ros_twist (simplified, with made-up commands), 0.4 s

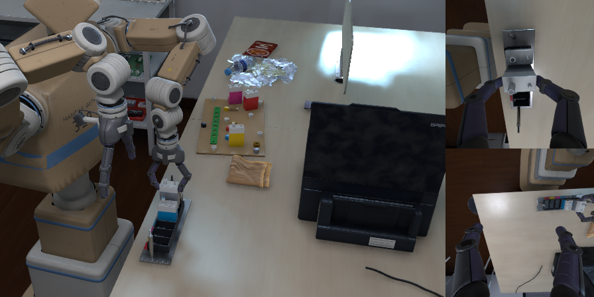R 281 -248 385, 0 0 -100, 0 100 0, 126, tips 0 -74 146, 0 74 147. L 282 57 124, 0 1 -100, 99 10 0, 48, tips 0 32 146, 0 -32 146. Base. Camera 741 -1147 1094, -20 81 -55, 97 26 2

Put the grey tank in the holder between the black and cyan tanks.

right_twist: {linear: {x: 0.000, y: 0.000, z: 0.000}, angular: {x: 0.00, y: 0.00, z: 0.00}}
right_gripper: {position: 0.126}
right_thumb: {thumb_x: 0.000, thumb_y: 0.000, thumb_z: 0.000}
right_index: {index_x: 0.000, index_y: 0.000, index_z: 0.000}
left_twist: {linear: {x: 0.000, y: 0.001, z: -0.058}, angular: {x: 0.00, y: 0.00, z: 0.00}}
left_gripper: {position: 0.033}
left_thumb: {thumb_x: 0.000, thumb_y: 0.000, thumb_z: 0.000}
left_index: {index_x: 0.000, index_y: 0.000, index_z: 0.000}
cmd_vel: {linear: {x: 0.000, y: 0.000}, angular: {z: 0.000}}
